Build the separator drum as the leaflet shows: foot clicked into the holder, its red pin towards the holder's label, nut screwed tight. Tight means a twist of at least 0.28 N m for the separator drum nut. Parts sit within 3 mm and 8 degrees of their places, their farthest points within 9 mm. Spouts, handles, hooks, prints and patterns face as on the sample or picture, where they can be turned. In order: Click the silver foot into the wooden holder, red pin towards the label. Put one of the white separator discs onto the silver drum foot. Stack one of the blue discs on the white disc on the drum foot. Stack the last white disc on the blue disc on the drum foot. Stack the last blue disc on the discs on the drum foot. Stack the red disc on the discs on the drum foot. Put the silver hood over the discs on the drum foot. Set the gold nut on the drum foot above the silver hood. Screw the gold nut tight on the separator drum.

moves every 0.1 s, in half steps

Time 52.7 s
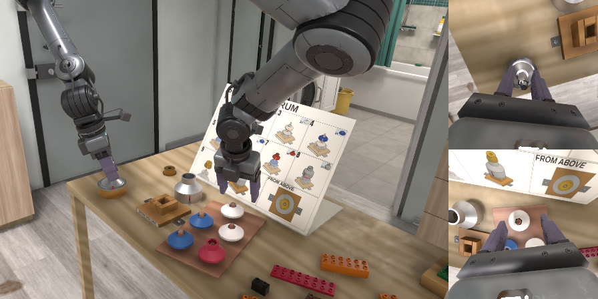C524 R514615446513594531592500461070e533509365 L430621471529595510533500406036e370509516

hold
hold
hold
hold
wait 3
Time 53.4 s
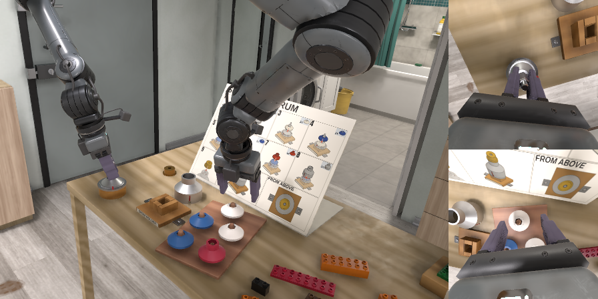C524 R514615446513594531592500461070e533509365 L430621471529595510533500406020e370509516

L500494500500508500500
L500484498500516500500
L502474500500526500500
L504468499500532500500
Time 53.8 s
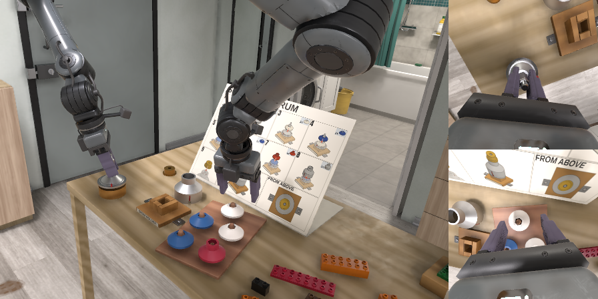C524 R514615446513594531592500461070e533509365 L430618471530595507522500402020e370506518

L514472491500536500500
L529478482500538500500
L545484474500536500500
L556486470500536500500
